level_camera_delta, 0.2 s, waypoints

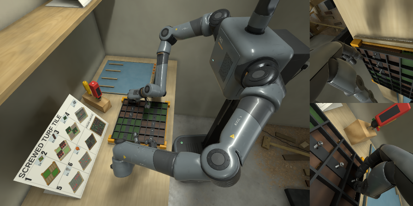R -144 807 683, -11 93 34, -98 -16 15, 1, tips 16 33 124, 24 57 125, 6 44 71, -13 41 63. L -56 729 364, -2 24 97, -77 -63 14, 94, tips 17 8 123, 29 -101 125, 6 -103 125, -13 -40 67. Base. Camera 1726, 0 77 63, 100 0 0

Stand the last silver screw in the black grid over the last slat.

R500501500499500499504t500497500i500504500m500500500r500500500 L500500500500501500501t500500500i500500500m500500500r500500500 B500500500
